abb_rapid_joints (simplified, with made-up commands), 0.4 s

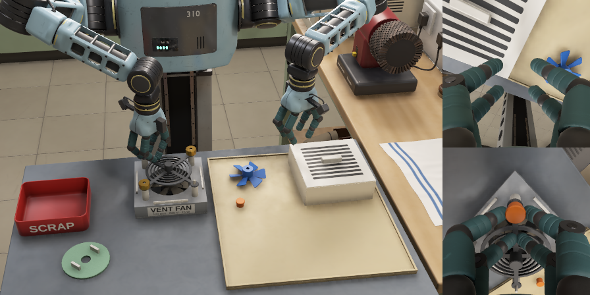R joints 124 30 -125 115 -68 66 117, 399 -101 93, -2 -2 -100, -69 72 0, 14, tips 18 -16 131, 19 15 132, -19 7 130, -19 -6 130. L joints 129 63 -125 118 -75 83 -15, 415 257 135, 0 0 -100, 42 -91 0, 30, tips 19 23 131, 19 -23 131, -19 -24 131, -19 24 131. Torso joints 682. Base. Camera 1542 -82 977, -79 11 -61, 13 99 0
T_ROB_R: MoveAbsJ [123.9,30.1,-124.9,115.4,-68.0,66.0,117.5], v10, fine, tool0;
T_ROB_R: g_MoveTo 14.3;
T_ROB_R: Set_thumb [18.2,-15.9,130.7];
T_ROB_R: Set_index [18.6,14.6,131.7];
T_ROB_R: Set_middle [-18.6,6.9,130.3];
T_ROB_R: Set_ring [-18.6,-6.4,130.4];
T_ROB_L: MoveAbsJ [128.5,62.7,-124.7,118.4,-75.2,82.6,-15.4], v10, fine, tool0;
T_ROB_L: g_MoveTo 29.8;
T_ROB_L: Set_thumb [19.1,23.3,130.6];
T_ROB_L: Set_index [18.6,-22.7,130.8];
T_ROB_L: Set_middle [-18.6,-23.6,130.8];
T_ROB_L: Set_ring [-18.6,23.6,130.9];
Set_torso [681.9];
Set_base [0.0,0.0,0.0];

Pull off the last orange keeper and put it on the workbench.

T_ROB_R: MoveAbsJ [127.7,34.1,-124.0,119.0,-68.0,64.9,117.8], v80, fine, tool0;
T_ROB_R: g_MoveTo 0.1;
T_ROB_R: Set_thumb [18.2,-13.6,130.2];
T_ROB_R: Set_index [18.6,11.0,131.0];
T_ROB_R: Set_middle [-18.6,4.9,130.0];
T_ROB_R: Set_ring [-18.6,-4.2,129.7];
T_ROB_L: MoveAbsJ [128.4,62.7,-124.8,118.5,-75.4,82.4,-15.4], v10, fine, tool0;
T_ROB_L: g_MoveTo 29.7;
T_ROB_L: Set_thumb [19.1,23.2,130.5];
T_ROB_L: Set_index [18.6,-22.3,130.7];
T_ROB_L: Set_middle [-18.6,-23.5,130.8];
T_ROB_L: Set_ring [-18.6,23.7,131.1];
Set_torso [683.2];
Set_base [-0.2,0.0,0.0];
